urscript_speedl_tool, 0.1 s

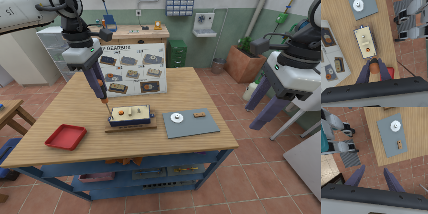R 282 279 248, 0 100 0, 31 0 95, 71. L -224 284 373, 0 100 0, -2 0 -100, 29. Camera 1369, 0 70 71, 100 0 0

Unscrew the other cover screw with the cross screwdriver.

speedl(in_tool([0.000, 0.000, 0.000, 0.00, 0.00, 0.00]), a=5) # right
rq_move(113) # right
speedl(in_tool([0.004, 0.002, -0.006, 0.01, 0.00, 2.24]), a=5) # left
rq_move(255) # left
